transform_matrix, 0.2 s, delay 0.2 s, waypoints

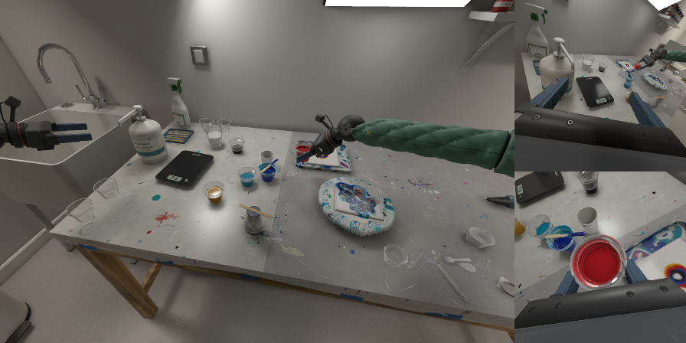R 873 -33 106, 25 65 -72, 94 -34 2, 65. L 629 654 264, 73 -63 -25, -63 -77 11, 110. Camera 145 19 584, 76 14 -63, 18 -98 0
right matrix: 0.232 0.941 0.246 0.873 0.682 -0.338 0.648 -0.033 0.693 0.017 -0.721 0.106; gripper: 0.065
left matrix: 0.268 -0.625 0.733 0.629 -0.075 -0.772 -0.631 0.654 0.960 0.114 -0.254 0.264; gripper: 0.110

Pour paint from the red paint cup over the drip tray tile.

right matrix: 0.302 0.875 0.379 0.947 0.787 -0.453 0.418 -0.101 0.537 0.172 -0.826 0.096; gripper: 0.064
left matrix: 0.267 -0.626 0.733 0.628 -0.076 -0.772 -0.632 0.655 0.961 0.113 -0.254 0.265
